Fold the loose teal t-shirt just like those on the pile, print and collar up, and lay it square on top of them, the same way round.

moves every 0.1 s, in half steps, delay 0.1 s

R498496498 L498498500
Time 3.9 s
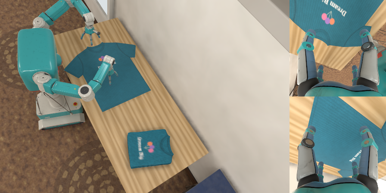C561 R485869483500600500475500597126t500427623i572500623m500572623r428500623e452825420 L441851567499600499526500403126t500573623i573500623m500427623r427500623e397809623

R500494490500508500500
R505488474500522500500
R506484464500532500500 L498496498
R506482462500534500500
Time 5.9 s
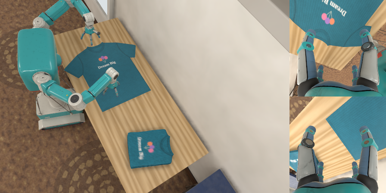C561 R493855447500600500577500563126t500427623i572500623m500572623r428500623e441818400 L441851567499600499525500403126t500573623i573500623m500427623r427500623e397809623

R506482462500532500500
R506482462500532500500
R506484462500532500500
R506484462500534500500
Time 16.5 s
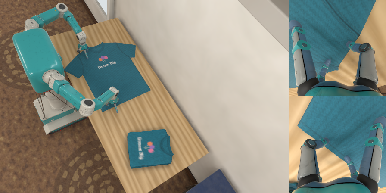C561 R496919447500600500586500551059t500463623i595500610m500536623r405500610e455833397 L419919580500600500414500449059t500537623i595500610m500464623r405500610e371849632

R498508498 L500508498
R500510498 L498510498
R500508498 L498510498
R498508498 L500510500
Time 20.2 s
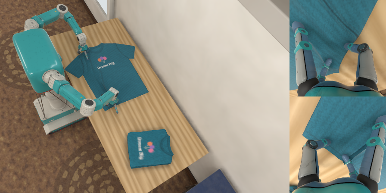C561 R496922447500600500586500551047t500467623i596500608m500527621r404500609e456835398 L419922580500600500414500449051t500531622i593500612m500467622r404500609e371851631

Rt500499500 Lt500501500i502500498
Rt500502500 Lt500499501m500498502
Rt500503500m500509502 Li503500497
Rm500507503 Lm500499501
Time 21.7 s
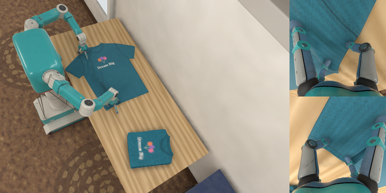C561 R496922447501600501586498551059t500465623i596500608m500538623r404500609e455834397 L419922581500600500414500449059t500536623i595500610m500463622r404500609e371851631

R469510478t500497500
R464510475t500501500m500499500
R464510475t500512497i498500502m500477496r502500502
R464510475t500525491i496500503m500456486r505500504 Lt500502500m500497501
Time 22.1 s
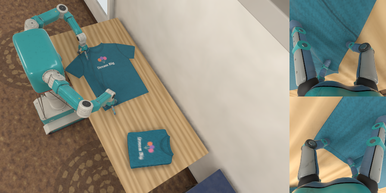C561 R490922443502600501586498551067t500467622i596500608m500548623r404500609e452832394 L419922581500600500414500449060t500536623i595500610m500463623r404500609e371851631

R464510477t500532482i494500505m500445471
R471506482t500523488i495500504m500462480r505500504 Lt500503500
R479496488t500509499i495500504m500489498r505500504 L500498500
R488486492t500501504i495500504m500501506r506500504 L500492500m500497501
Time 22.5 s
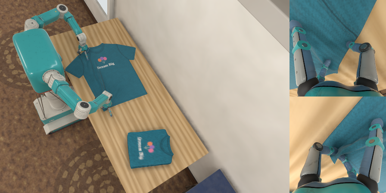C561 R484924439500600500586500551002t500492613i591500613m500507611r410500613e449830391 L419922580500600500414500449061t500537623i595500610m500463623r404500609e371851631

R498478498t500498504i494500504m500505506r506500504 L500486500
R510476506t500501503i494500504m500503505r506500504 L503484497t500499500i502500499m500502500
R519480510t500501503i497500502m500503504r506500503 L505486497t500493499i500500499m500512498r501500501
R523488513i498500501m500502503r505500503 L507490496t500487497i497500502m500520495r504500503
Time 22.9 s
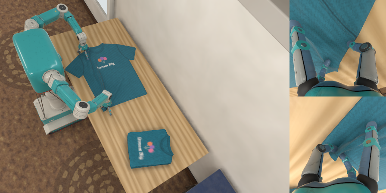C561 R484920440500600500586500551006t500491619i584500618m500511618r416500618e447829390 L420920580500600500414500449063t500538623i595500610m500462624r404500609e372850631

R526494515t500502501i500500499m500500502r502500501 L509496496t500500501i501500499m500499500r500500499
R524500515t500501501i502500498m500501502r498500499 Lt500505501r499500499
R519502512t500500501r495500497 L502500498
Ri504500497m500502501r493500496 Li501500499
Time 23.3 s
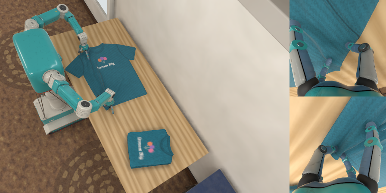C561 R490919443499600500586501551007t500492621i584500617m500513621r419500619e451831393 L421920580500600500414500449056t500535623i595500609m500466623r405500609e373849630

Rt500499501i505500497r493500495 L500498498
Ri505500497r494500496
Ri505500497m500501501r495500496
Ri503500498m500501501r496500497
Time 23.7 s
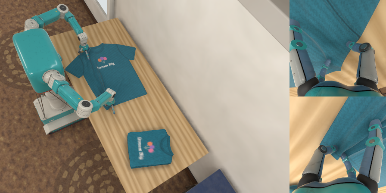C561 R490919443500600500586500551010t500491622i590500614m500514622r411500614e452831393 L422920579500600500414500449060t500537623i596500608m500463623r404500609e373850630

Ri502500498
Ri502500498r498500498
R498500498t500504498m500494497
R488500492t500515491i499500501m500479487r501500501
R479502486t500525481i495500504m500466472r503500503
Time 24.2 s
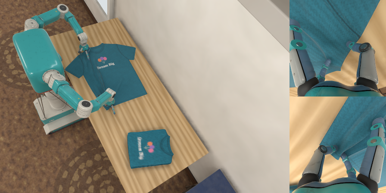C561 R490920443500600500586500551009t500492622i593500611m500514622r408500612e452831393 L422920579500600500414500449060t500537623i596500608m500463623r404500609e373850630

R471504482t500528474m500464463r505500504
R467510481i495500504r505500504
R472514484i494500504m500465465r506500504
R479516486t500526476m500466466
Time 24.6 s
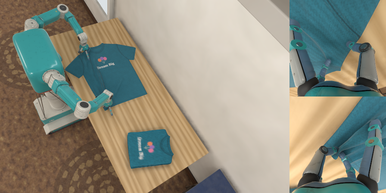C561 R485921440500600500586500551000t500495620i589500615m500509619r412500615e448830391 L422920579500600500414500449060t500537623i596500608m500463623r404500609e373850630

R484512491t500512488i500500499m500478482r500500499
R488506492t500485501i508500494m500508501r493500494
R490506492t500468503i511500492m500529504r489500492
R492504493t500465503i508500494m500535505r490500493
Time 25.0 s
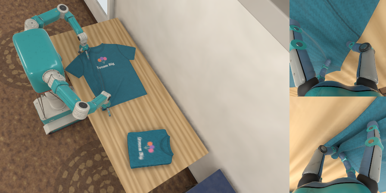C561 R482923438500600500586500551002t500492619i587500615m500508618r413500616e447829389 L422920580500600500414500449060t500537623i596500608m500463623r404500609e373850630

R491502496t500465503i505500496m500535503r495500496
R493506495t500473501m500528501
R492508493t500481500m500521500r499500499
R492508493m500518500
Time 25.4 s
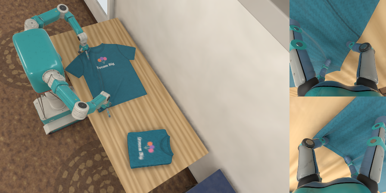C561 R480922438500600500586500551065t500459622i596500609m500538622r405500610e446828389 L422920580500600500414500449060t500537623i596500608m500463623r404500609e373850630

R492506493t500504501i499500501m500493501r499500499
R493506495t500523497i497500503m500470494r501500501
R493506495t500537489i495500504m500453480r504500503
R492508493t500537485i493500505m500455474r505500504
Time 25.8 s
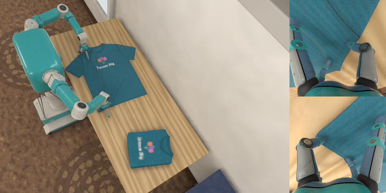C561 R479922437500600500586500551062t500459622i596500609m500535621r406500611e445828388 L422920580500600500414500449060t500537623i596500608m500463623r404500609e373850630

R495504495t500521492i495500504m500475487r506500504
R495496497t500505502i495500504m500497505r505500504
R495496497t500498505i494500504m500505509r506500504
R493498497t500498504m500507509r506500504
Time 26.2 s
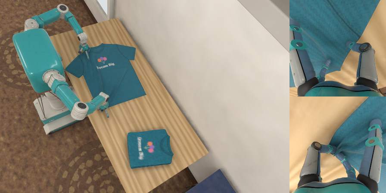C561 R478924436500600500586500551001t500487616i589500614m500502610r412500615e445828388 L422920579500600500414500449060t500537623i596500608m500463623r404500609e373850630

R493498495t500499503i494500504m500504506
R493498495t500499504i494500503m500502505r503500502
R493500495i497500502r501500500
R493500495t500499503i500500499r498500499
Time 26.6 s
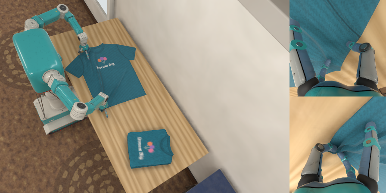C561 R477923435500600500586500551005t500488619i583500619m500507618r418500619e444827387 L422920580500600500414500449060t500537623i596500608m500463623r404500609e373849630

R495492495i503500498m500501503r497500497
R497484497i505500497r496500497
R507480503t500498502i506500496m500501502r495500496
R514478509i506500496r494500496
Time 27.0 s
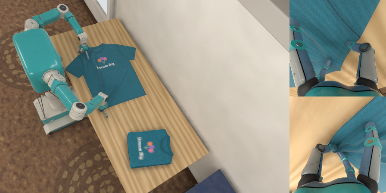C561 R476921435500600500586500551007t500488621i584500618m500508622r416500617e443826387 L422920579500600500414500449060t500537623i596500608m500463623r404500609e373850630

R526484517i505500496r495500497
R535492521i505500497r496500497
R538498522t500497501i507500494m500508501r493500495
R533502521t500489501i506500495m500516501
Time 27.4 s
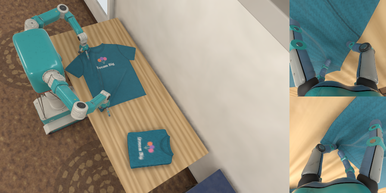C561 R481919438500600500586500551009t500486623i590500613m500509622r409500613e445827389 L422920579500600500414500449060t500537623i596500608m500463623r404500609e373850630

R517502513t500481500m500523500
Rt500477500i502500498m500525500
R500496498i502500498
hold
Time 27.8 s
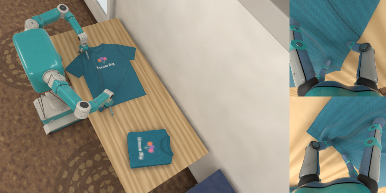C561 R486919441500600500586501551047t500469623i593500611m500529623r404500609e449830391 L422920579500600500414500449060t500537623i596500608m500463623r404500609e373850630

Ri502500498
Ri502500498
R498498498t500506500i504500496m500495500 Lt500495500m500505500
R492498502t500510500m500491500
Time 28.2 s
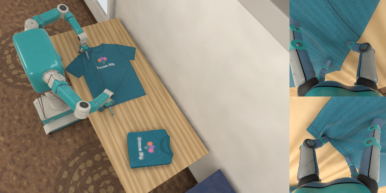C561 R486919441500600500586500551066t500460624i592500613m500539623r404500609e449830391 L422920580500600500414500449060t500537623i596500608m500463623r404500609e373850630

R486498503t500506499i504500496m500492499r501500501 L500498500t500498500m500503500
R485498505t500504500i504500496m500497500r499500500 Lt500494498i498500502m500510497r502500501
R485498505t500505500m500495500 L500500500t500499500i501500500m500501500r499500500
R487498505t500504499m500495499
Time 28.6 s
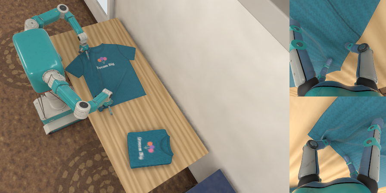C561 R484919442500600500586500551050t500468623i592500612m500532623r404500608e448830391 L422920580500600500414500449046t500531622i596500609m500471622r405500610e373850630

R488500503t500511496i502500498m500484495r502500502 L498500500
R494504501t500503499i504500496m500497499r499500499 L498502500
R498506500t500508498i503500498m500491497r501500501 L500504500
R500510500t500496502i506500495m500506503r498500498 L500508498
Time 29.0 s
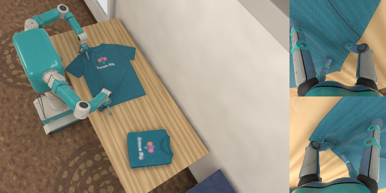C561 R482920442500600500586500551033t500476621i592500613m500523621r405500610e448830390 L422921580500600500414500449050t500532623i595500609m500469623r404500608e373850630

R500512498i503500497 L498510498
R498512498i502500498 L498508498
R498510498t500497501i501500499e505500505 L500506498
Rt500496502m500503501
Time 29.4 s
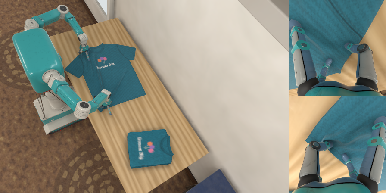C561 R482922442500600500586500551036t500476622i595500609m500525622r405500610e449831391 L422922580500600500414500449050t500532623i595500609m500468623r404500608e373851630

Rm500502501 Li501500499
Rt500501502m500497501 Lt500496500m500505500
Rt500502501
Rt500503501m500497501 Lt500496500
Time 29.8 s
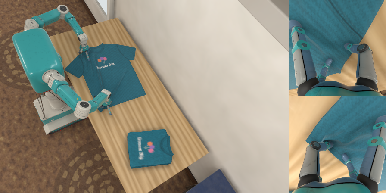C561 R482922442500600500586500551035t500476622i596500608m500524623r405500610e449830391 L422922580500600500414500449047t500530623i595500610m500470623r404500608e373851630

Rt500499501m500496501 Lt500496500m500504500
Rm500496501 Lt500496500m500504500
Rm500496501 Lt500496501
Rm500495500 Lt500496501m500504501
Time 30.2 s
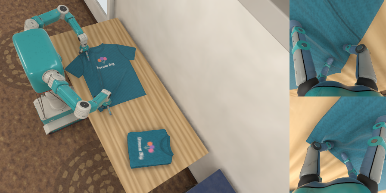C561 R482922443500600500586500551030t500477623i596500608m500520623r405500610e449830391 L422922580500600500414500449038t500526623i595500610m500475622r404500608e373851630

Rm500495500 Lt500496501
Rm500495500 Lt500495500m500504500
R498510498m500495500 Lt500495500m500505500
Rm500495500r499500499 Lt500495500m500505500
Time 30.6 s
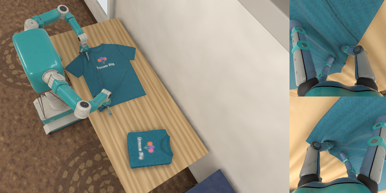C561 R482922443500600500586500551025t500477623i596500608m500516623r405500610e449830391 L422922580500600500414500449029t500521623i595500610m500478623r404500608e373851630

Rm500495500 L498506500t500496500
Rm500495500 Lt500496500m500505500
Rm500495500 Lt500496500
Rm500495500 Lt500496500m500504500
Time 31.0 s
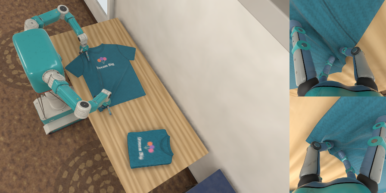C561 R482922443500600500586500551020t500477623i596500608m500511623r406500610e449830391 L422922580500600500414500449019t500515623i595500610m500483623r404500608e373851630

Rm500496500 Lt500496501m500504501
Rm500496501 Lt500497501m500504501
Rm500496501 Lt500496500m500504500
Rm500495503 Lt500495500m500505500
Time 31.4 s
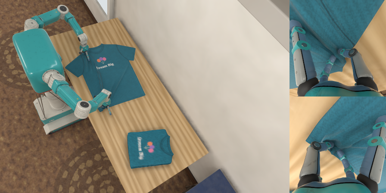C561 R482922443500600500586500551015t500477622i596500608m500505623r406500610e449830391 L422922580501600500414501449010t500510623i595500610m500487623r404500608e373851630

Rm500494502 Lm500505500
Rt500503499m500493498 Lt500496500m500500501
Rt500511496i496500503m500487490r501500500 Lt500495497i501500499m500508496r501500501
Rt500517493i495500504m500480483r503500502 Lt500489493i499500501m500518490r503500503
